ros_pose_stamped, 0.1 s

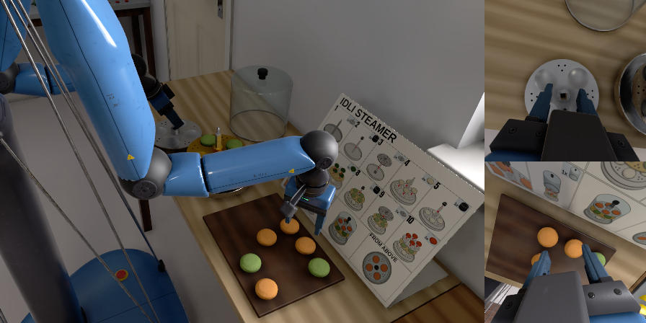R 457 -322 83, 9 7 -99, 58 -82 -1, 60. L 350 226 62, 50 0 -87, 0 -100 0, 46. Base. Camera 16 -785 744, 39 68 -63, 88 -47 5
right_pose: {position: {x: 0.4568, y: -0.3225, z: 0.0831}, orientation: {x: -0.952, y: -0.302, z: -0.053, w: 0.021}}
right_gripper: {position: 0.0596}
left_pose: {position: {x: 0.3500, y: 0.2260, z: 0.0620}, orientation: {x: 0.966, y: 0.001, z: 0.257, w: 0.000}}
left_gripper: {position: 0.0459}
base: {forward: 0.0000, left: 0.0000, turn_left: 0.000}

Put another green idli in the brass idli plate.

right_pose: {position: {x: 0.4517, y: -0.3705, z: 0.0718}, orientation: {x: -0.951, y: -0.302, z: -0.061, w: 0.019}}
left_pose: {position: {x: 0.3502, y: 0.2259, z: 0.0619}, orientation: {x: 0.966, y: 0.001, z: 0.257, w: 0.000}}
base: {forward: 0.0000, left: -0.0001, turn_left: 0.000}
